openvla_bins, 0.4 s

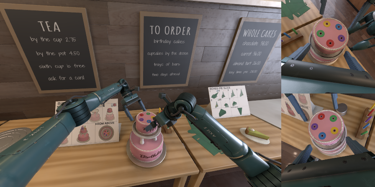R 77 152 482, -38 57 73, 75 -28 60, 110. L -14 124 567, 50 86 -9, -63 29 -72, 110. Base. Camera 575, 0 -92 -40

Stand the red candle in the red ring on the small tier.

136 100 105 128 128 128 255 116 101 128 128 128 128 255 128 128 128
